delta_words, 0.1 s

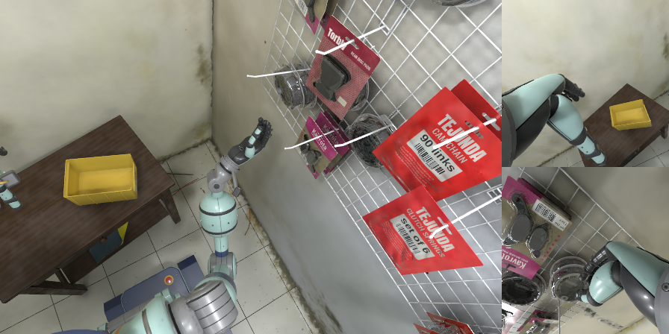R 127 763 439, 22 -93 29, 71 35 61, 16, tips 15 32 124, 21 62 125, 4 62 125, -12 63 122. L -392 607 210, 0 100 0, 50 0 -87, 96, tips 15 12 123, 21 -106 124, 4 -106 125, -13 -107 122. Camera 1282, 11 92 38, 99 -12 0

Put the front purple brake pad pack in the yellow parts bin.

R right 39 down 36 tipnear 3 cw 9 tipleft 7 close 1t500500501i500500500m500499501r500500500 L right 0
